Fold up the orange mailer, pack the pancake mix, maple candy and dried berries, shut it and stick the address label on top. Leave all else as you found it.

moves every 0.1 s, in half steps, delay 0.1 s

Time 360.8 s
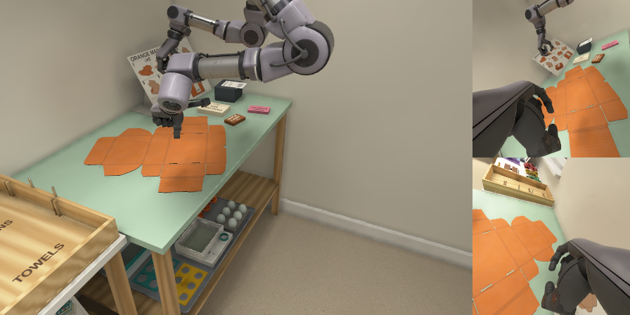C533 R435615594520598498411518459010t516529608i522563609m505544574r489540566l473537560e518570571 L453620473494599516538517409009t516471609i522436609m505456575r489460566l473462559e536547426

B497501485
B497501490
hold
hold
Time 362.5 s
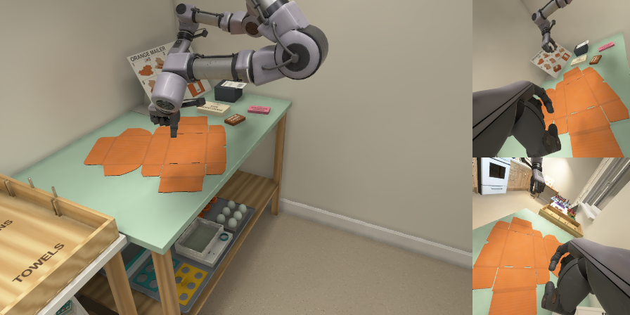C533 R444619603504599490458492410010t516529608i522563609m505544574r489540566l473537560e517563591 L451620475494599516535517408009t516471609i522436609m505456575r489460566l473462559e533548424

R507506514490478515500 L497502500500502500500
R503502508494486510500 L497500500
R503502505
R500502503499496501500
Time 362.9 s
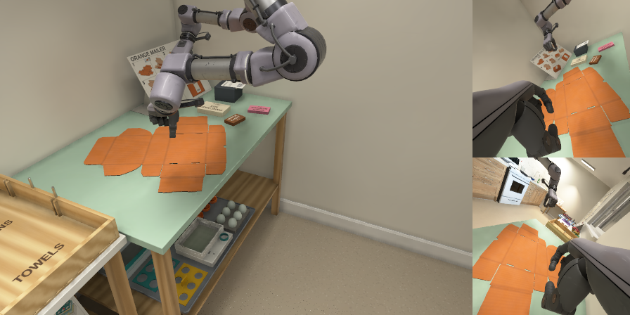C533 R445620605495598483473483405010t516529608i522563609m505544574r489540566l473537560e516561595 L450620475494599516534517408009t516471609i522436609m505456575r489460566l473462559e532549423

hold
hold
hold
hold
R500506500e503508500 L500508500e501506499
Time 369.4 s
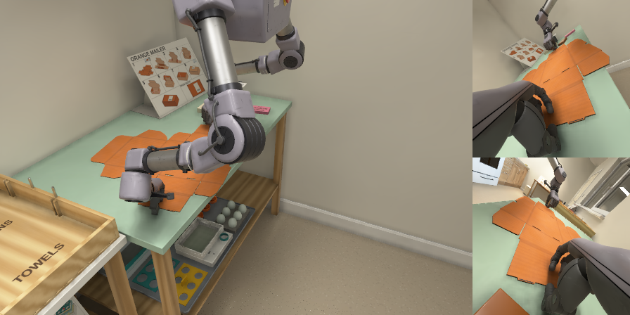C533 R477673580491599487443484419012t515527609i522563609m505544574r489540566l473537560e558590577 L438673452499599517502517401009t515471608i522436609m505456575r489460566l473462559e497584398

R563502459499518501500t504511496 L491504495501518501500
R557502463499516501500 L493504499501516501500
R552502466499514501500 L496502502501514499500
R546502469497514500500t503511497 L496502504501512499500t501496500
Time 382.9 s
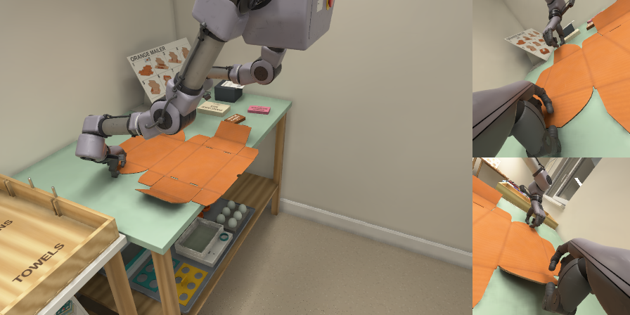C533 R432661570475596484421470446009t515530606i522564610m505544574r489540566l473537560e525598551 L394673501500599517499517401011t515472609i522436609m505456575r489460566l473463559e460592448

R508518509495500506500t503507499 L506504502
R515528522496502502500t502504500 L504500501t503494499
R516524525502502491500t502501502 L504490498
R522498533504506477500t501499503 L511452494501498499500t503494498
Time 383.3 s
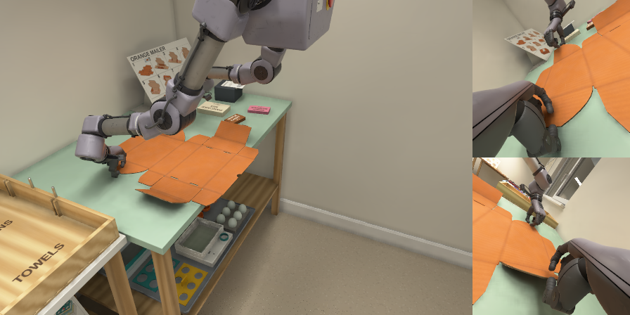C533 R434664573476595483421470447003t518535605i522564610m505544574r489540566l473537560e526598555 L395672500500599517500517401008t516470609i522436609m505456575r489460566l473463559e460593447

R529474542502512467500t500498503 L526418491501494499500
R533472538489520467500t498496502 L564428488500488500500t499501499
R532486521478526470500t498495501 L601458485500484500500t498504501
R532496512473530473500 L619478483501482499500
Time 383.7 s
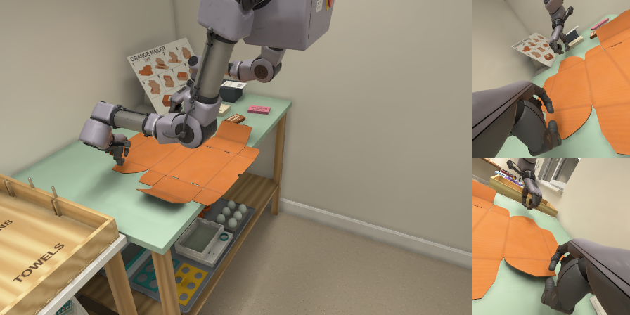C533 R441660580495597478410486459007t517532608i522564609m505544574r489540566l473537560e527597558 L407659498498598517507517402006t517468608i522436609m505456575r489460566l473462559e481601441

R529498510472530475500t499498500 L621482481501482499500t498503501
R528498511470530476500t499499500 L622488483503484500500
R529498512472530475500 L621498484507490501500
R530498511472530475500 L619512483513498501500
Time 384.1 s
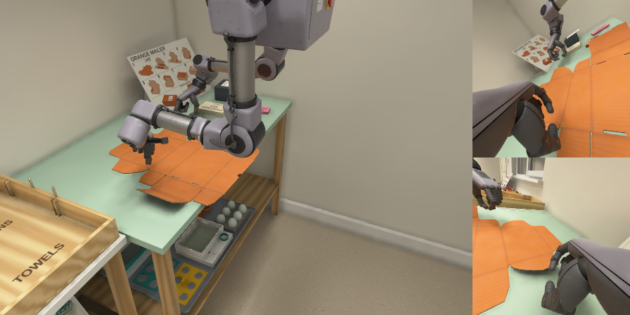C533 R447659582505591458402498482009t516529608i522564610m505544574r489540566l473537560e530597562 L432656495496598520517520404009t515470609i522436609m505456575r489460566l473463559e510602437

R529498510472530475500 L619522483518504500500
R530498511470530476500 L621532481523508501500
R530500511470530476500 L618534484524510503500
R530500511472530475500 L615534484524510503500
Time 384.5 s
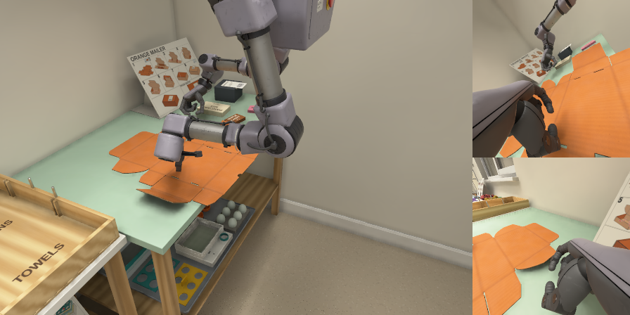C533 R454658583509578438401514503009t515529608i522564609m505544574r489540566l473537560e535596566 L456662492495594534512534407009t515470609i522436609m505456575r489460566l473463559e530597428

R529500510473528476500 L607532485521510503500
R519498506484518485500 L570520490514506502500
R506500502494506495500 L525506496
L499500499
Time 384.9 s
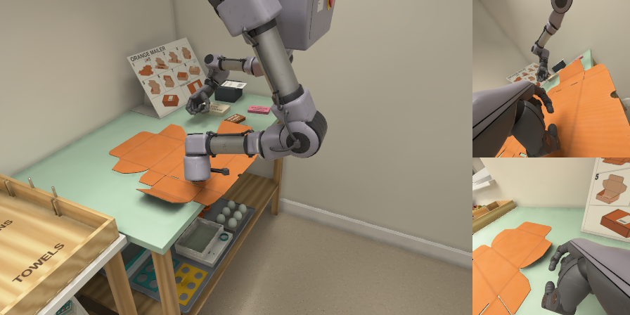C533 R458658584508568427404526514009t515529608i522564610m505544574r489540566l473537560e538596568 L472666490495590543508544410009t515470609i522436609m505456575r489460566l473462559e538593422

hold
hold
Lt512494502i501492504m500500505r500500501
L499500501t535477500i503463509m500491529r500501516l500501506
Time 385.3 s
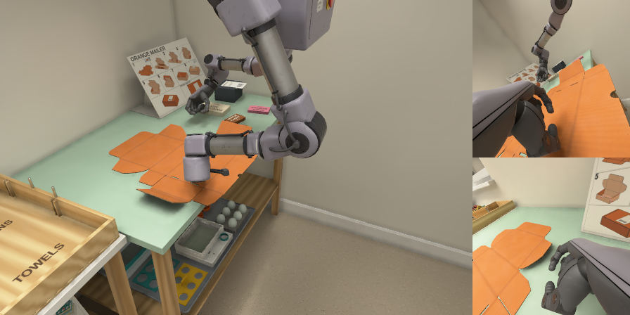C533 R458658584509568427404526513009t515529608i522564610m505544574r489540566l473537560e537595568 L471666490496590544508544410009t517470609i523435610m505456576r489460566l473463559e537593421

Lt546459489i506439500m500449550r499474547l499493528
Lt536446474i506437487m500405531r494423547l492457544
Lt507445465i504461483m500405500r492402517l484421523
Lt493464475i502484489r493424488l484423496
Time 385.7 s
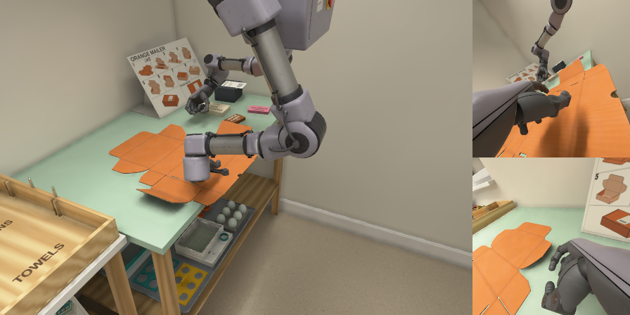C533 R458658584509568427404526513009t515529608i522564610m505544574r489540566l473537560e537595568 L471666490496590544508544410031t568415587i529366606m505371620r484393620l466424605e537593422

Lt488482488i501493493m500482488l492462487
Lt493497500i500499500m500500501l498492494
Lt495507509i499507506m500548519r502522513l502508506
Lt490515515i498521517m500596498r507577512l509543513
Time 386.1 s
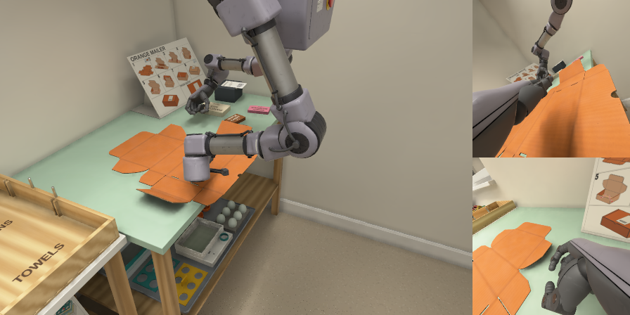C533 R458658584509568427404526513009t515529608i522564610m505544574r489540566l473537560e537595568 L471666490496590544508544410021t556399579i530362603m505363617r481365606l457386592e537593422

Lt482520516i497525517m500597458r508600473l516575490
Lt481516511i498519512m500558442r505573445l514568459
Lt487510504i499512506r501527445
Lt494505502l501506471
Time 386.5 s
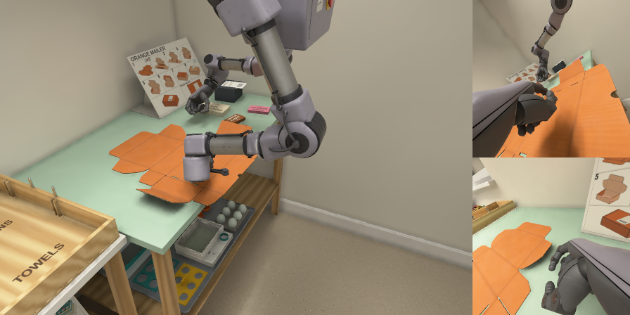C533 R458658584509568427404526513009t515529608i522564609m505544574r489540566l473537560e537595568 L471666490496590544508544410000t536419594i527387620m505460571r489463567l473464564e537593422

Lt497503502m500500493
Lt498501501m500499495l500499496
Rt512507502i501508504m500500505r500499501 Lt499501500l500500498
Rt534522501i503537509m500511532r500500518l500499506
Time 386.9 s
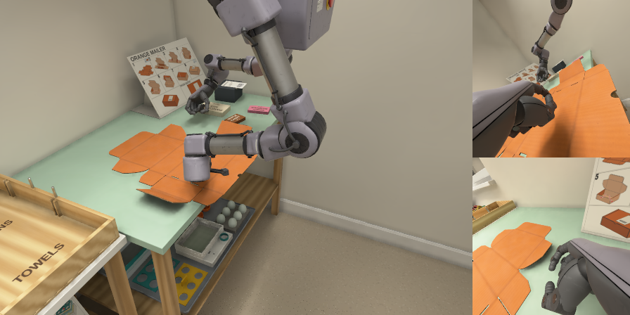C533 R458658584509568427404526513009t518530609i523565610m505543575r489540566l473537560e537595568 L471666490496590544508544410000t533422595i526390621m505460564r489462559l473464555e537593422

Rt545540490i506561500m500554551r499523546l499508528 Lt500500499
Rt537553475i506563487m500598529r494574548l492544543
Rt507555465m500598494r491601514l484580522
Ri502516488r492580486l485571500
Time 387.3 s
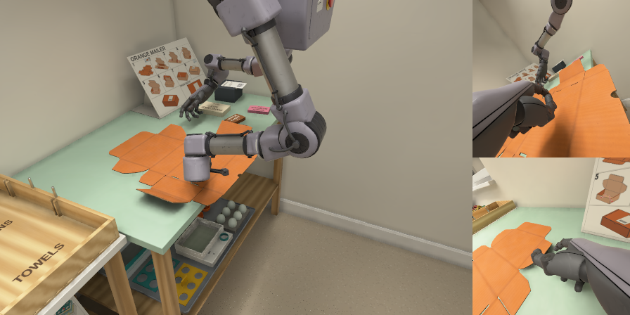C533 R458658584509568427404526513035t568584588i529634606m505633619r484606621l465578605e537595568 L471666490496590544508544410000t533422595i526390621m505460564r489462559l473464554e537593422

Rt488519487i501507493m500511492r497528487l491540485
Rt494503500i500501500m500491507r500503497
Rt496493509i499492508m500448522r503472516l501497502
Rt491485515i497477518m500405496r507423507l509458514
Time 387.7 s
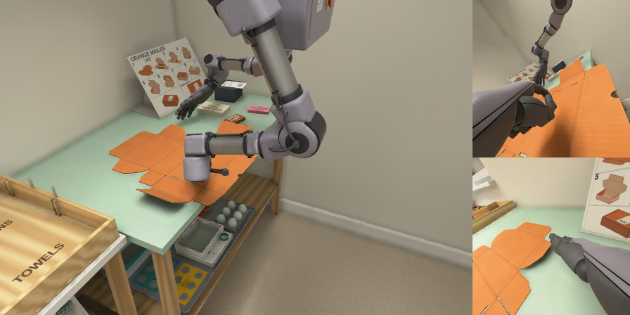C533 R458658584509568427404526513020t556600579i530638603m505633618r481631609l457616591e537595568 L471666490496590544508544410000t533422595i526390621m505460564r489462559l473464554e537593422

Rt482480516i497474518m500407456r508404467l516424493
Rt481485510i498481511m500444442r505431443l514429461
Rt485489506i499490505r501476448l507462454
Rt493495502l501492472
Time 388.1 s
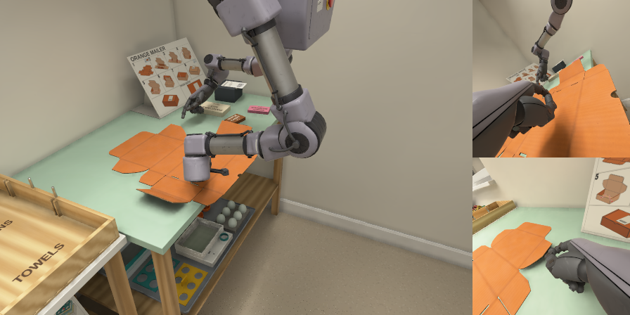C533 R458658584509568427404526513000t536581594i527612621m505540571r489536567l473536565e537595568 L471666490496590544508544410000t533422595i526390621m505460564r489462559l473464554e537593422

Rt497497501m500500493r500501492
R500502500m500501495l500500495 L500504500
R500516500 L502526504
R499532499 L505548507
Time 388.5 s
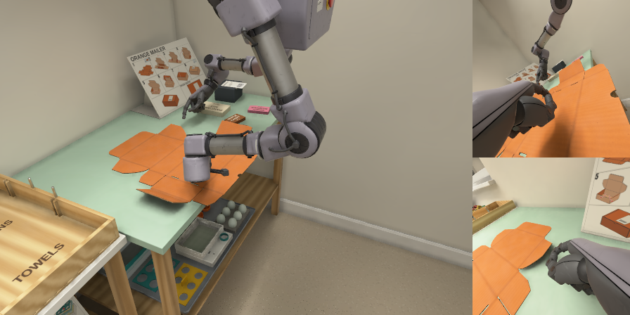C533 R458659584509568427404526513000t533578595i526610621m505540564r489537559l473536555e537595568 L471668490496590544508544410000t533422595i526390621m505460564r489462559l473464554e536594422

R497538495 L505550507
R495534493 L502540504
R497526492 L501530501
R495518490t500500499 L500524500
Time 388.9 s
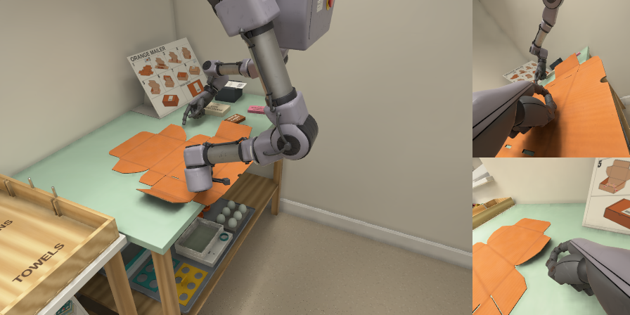C533 R457666583508568427404526513000t533578595i526610621m505541564r489537559l473536554e532595567 L472677492496590544508544410000t533422595i526390621m505460564r489462559l473464554e532596423

R495512490 L500520500
R492510488 L501522499t500502502
R489506482 L501522501
R484500473500500500500 Lt500504505
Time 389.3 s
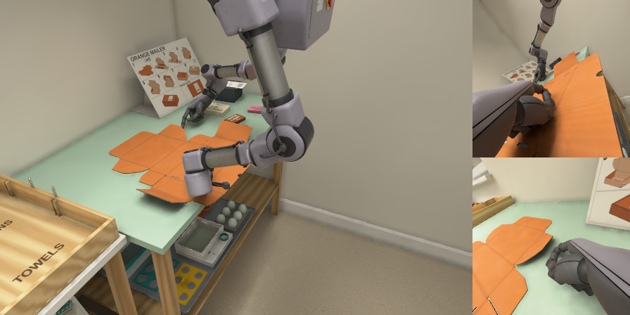C533 R455668580509568427404526513000t533578594i526610621m505541564r489537559l473536554e530595565 L472678491496589545508545411000t533417588i527387620m505459563r489462559l473464554e531596423

R482494466489502498500 L503520503t500505506i500505502
R481488467478504494500 Lt500506507
R478484467473506492500 Li499506503
R478482464467506492500 Lt500507509i499507503m500502501
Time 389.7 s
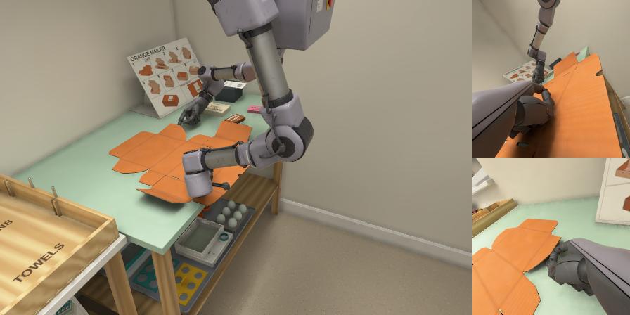C533 R451666572509558419406531512000t533578594i526610621m505541564r489537559l473536554e526595564 L472679491496589545508545411000t532416587i527386620m505459563r489462559l473464554e530596423

R490482472467504495500 Lt499508510i499508503
R503480487473502500500 Lt499509511i499507502
R512474495480496514500i500499500 L501520501t499510512i499507503
R517470499486488528500 Lt500511512i499508503m500501502
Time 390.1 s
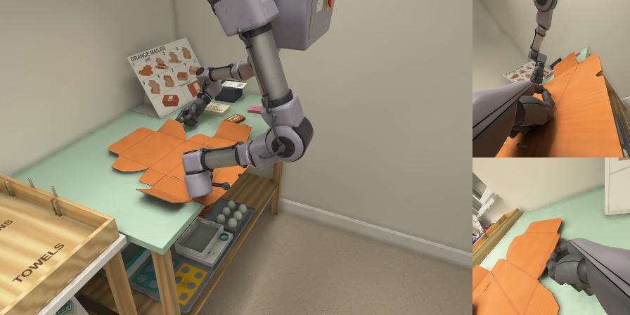C533 R451661567507541409405532507000t533578594i527612621m505541564r489537559l473536554e524593566 L472678491496589545508546411000t532417588i527388620m505460563r489462559l473464554e530596423

R517464505497472546500 Lt500511513i499509503
R520462507509460559500 Lt500512514i499508503
R524456506520450568500i500497501 Lt500513515i499509503
R533454502527450569500 Lt499514515m500500502
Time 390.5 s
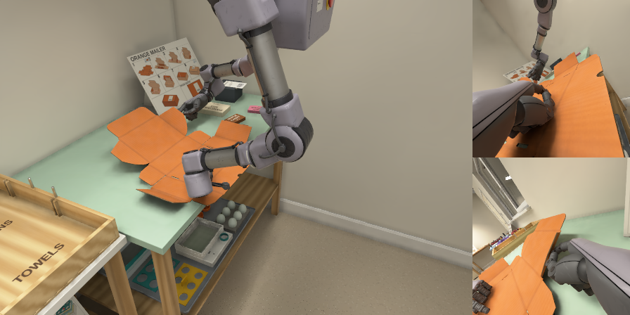C533 R455654569513549414402494482000t533578594i526610621m505541564r489537559l473536554e524591571 L472678492496589546508546411000t532417589i527388621m505461563r489462559l473464554e530596423

R542454492526456561500 Lt499515515i499509503
R555456480518468546500 Lt499516515i499509503
R573458466511480523500 Lt499517516i499509503m500499502
R587462456507492504500
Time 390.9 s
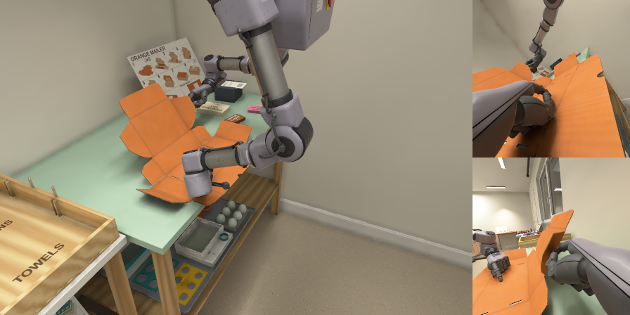C533 R466645566512567426416468457000t533578594i526610621m505541564r489537559l473536554e540595569 L472678492497589546508546412000t532418590i526389621m505460564r489462559l473464554e530596423

R596472449505502488500 Lt499518517
R599482446504508480500 Lt499519517i499509502
R601498443504510480500 Lt499520518m500500499
R600512444503510481500
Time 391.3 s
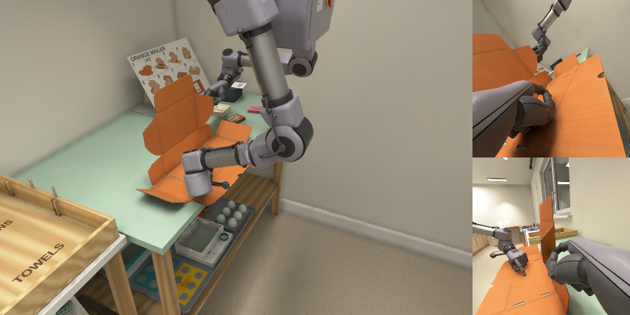C533 R486641555516569429411479459000t533578594i526609621m505541564r489537559l473536554e568595565 L472678492497589546508546412000t532419591i526391621m505460565r489462559l473464554e530596423

R586528451502510486500 Lt499520518
R577538456502510491500 Li499507503
R560542465501508496500i500501500 Lt499521518
R548540473
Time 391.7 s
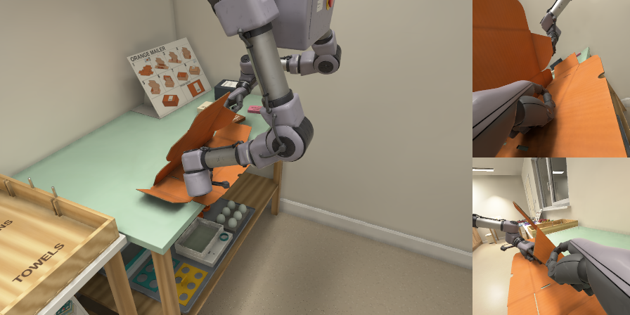C533 R502648546516569429407486465000t533578594i526609622m505541564r489537559l473536554e584591559 L472678492497589546509546411000t532419591i526391622m505460564r489462559l473464554e530596423

R530532481500502500500i500501500 Lt499522519
R515518489500500500500i500501500
R481484510500496500500 Li499506502
R445452529499494501500 Lt499522518
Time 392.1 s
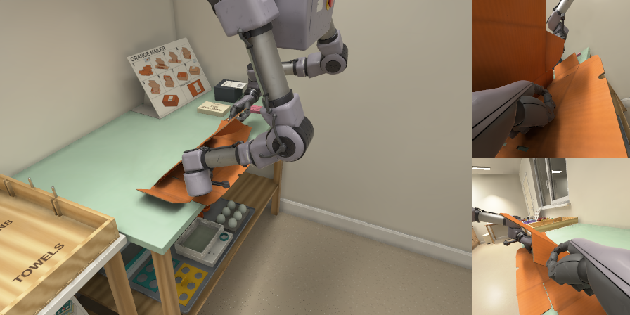C533 R505651545516568429407486466000t533578594i526610622m505541564r489537559l473536554e586590558 L472678492497589546509546411000t532420592i526391622m505460564r489462559l473464554e531596423

R415442548499490504500 Li499505502
R404452554498488509500
R394472559495486514500 Li500505501
R393494563493486520500
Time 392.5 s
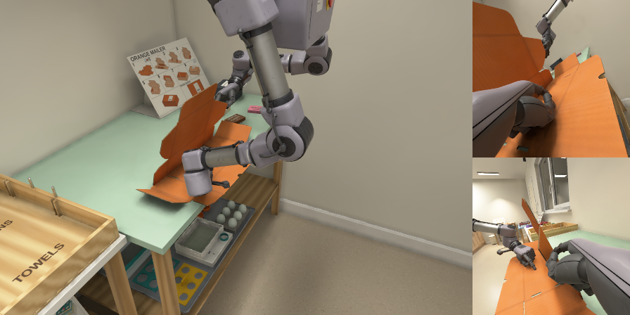C533 R486641556517568429411479459000t533578594i527611621m505541564r489537559l473536554e567595565 L472678492497589546509546411000t532420591i526391622m505460564r489462559l473464554e531596423

R402512571493490520500 Li500504501
R417524579492496515500
R450526581 Lt499522518
R482524575499500501500
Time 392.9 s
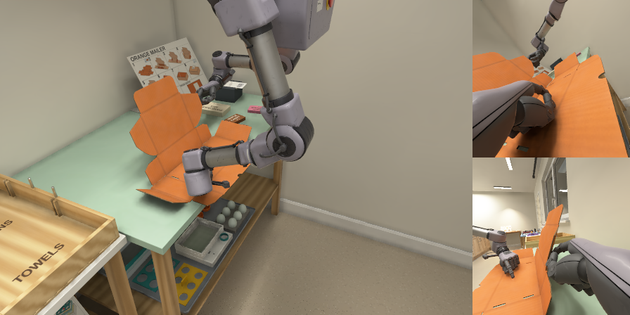C533 R468645571513565425416467456000t533578594i526611621m505541564r489537559l473536554e540593573 L472678492497589545509545411000t533420591i526391621m505460564r489462559l473464554e531596423

R499520558501502501500 Li500504501
R498512538
R501506520500500500500 Lt499521518i500503501
Li500504501
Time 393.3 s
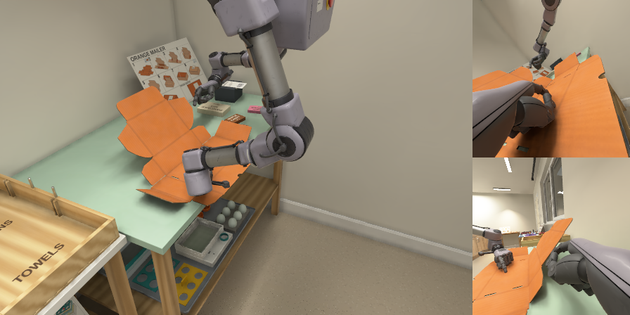C533 R468647580512565425416466457000t533578594i526611621m505541564r489537559l473536554e532589579 L472678492497589545509545411000t532420590i526391621m505460564r489462559l473464554e531596423

hold
R501502499 Lt499520518i500504502
hold
hold
R487508497496508489500 Li500503501
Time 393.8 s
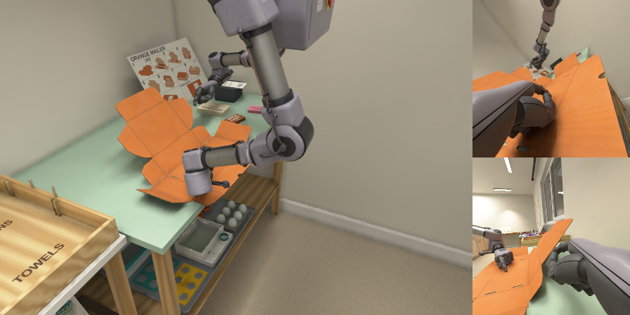C533 R468647580512565425416466457000t533578594i526611621m505541564r489537559l473536554e532589579 L472678492497589545509545411000t532420590i526391622m505460564r489462559l473464554e531596423

R476518494490514478500
R468522491488516474500 Lt500519518
R467520486488516474500
R463518467491516476500
